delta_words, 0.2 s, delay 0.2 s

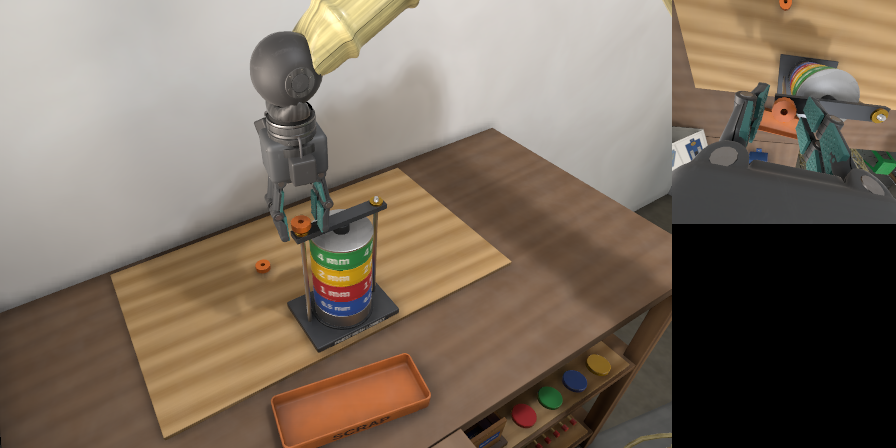R -66 482 573, 0 100 0, 94 0 34, 48. Base. Camera 748, -2 65 76, 100 3 0

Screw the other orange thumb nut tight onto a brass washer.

R left 7 up 47 away 9 ccw 11 B500500500
